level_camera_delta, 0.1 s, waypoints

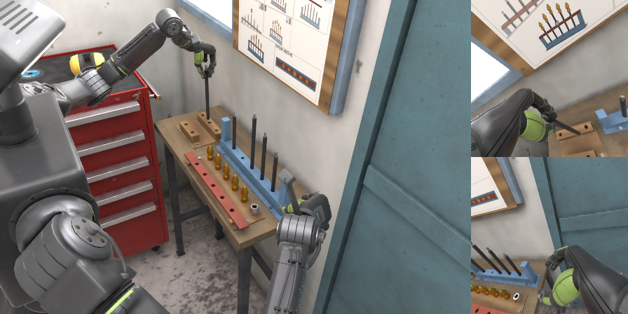R 150 633 640, -30 64 71, 92 -1 40, 46, tips 15 16 124, 24 77 125, 6 77 125, -10 40 66, -21 39 59. L -89 561 1178, 4 100 5, -75 6 -65, 4, tips 15 -36 124, 23 -54 126, 6 -56 125, -9 -40 59, -20 -38 54. Base. Camera 818, 1 61 79, 100 -1 0

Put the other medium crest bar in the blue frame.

R500500500500500500499t500500500i500500500m500500500r499500500l500499501 L506491442499515499496t501493498i499503499m500505498r500500500l501500500 B500500499
